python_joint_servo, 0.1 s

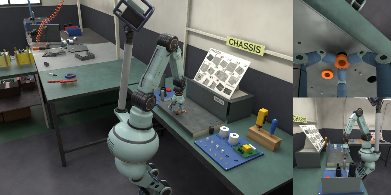R joints -19 15 134 -7 22 -71, 300 111 48, 0 0 -100, -11 99 0, 24, tips 0 -21 131, 17 10 131, -16 9 131. Torso joints 251. Base. Camera -599 -1187 961, 40 80 -45, 90 -44 0
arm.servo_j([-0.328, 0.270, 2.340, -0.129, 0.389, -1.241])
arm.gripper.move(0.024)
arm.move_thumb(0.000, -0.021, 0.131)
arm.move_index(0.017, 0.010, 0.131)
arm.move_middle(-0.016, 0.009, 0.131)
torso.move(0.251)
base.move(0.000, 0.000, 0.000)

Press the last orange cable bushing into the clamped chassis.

arm.servo_j([-0.334, 0.294, 2.345, -0.162, 0.356, -1.204])
arm.gripper.move(0.009)
arm.move_thumb(0.000, -0.017, 0.129)
arm.move_index(0.010, 0.006, 0.127)
arm.move_middle(-0.009, 0.005, 0.127)
